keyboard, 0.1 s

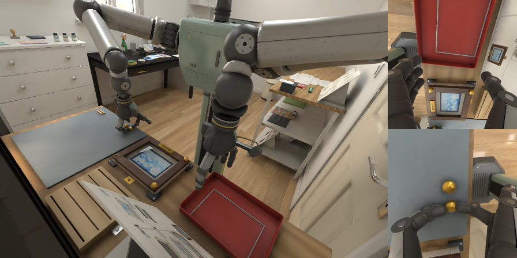R -241 488 677, 6 99 9, 60 -11 79, 12, tips 0 -18 128, 23 89 140, 0 12 129, -23 91 139. L 90 355 334, -1 100 -1, -60 -1 -80, 105, tips 0 62 145, 23 -60 147, 0 -61 146, -23 -60 147. Base. Camera 498, 6 56 83, 99 -11 0

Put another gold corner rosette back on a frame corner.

R> r2 x12 ring 0 -1 1
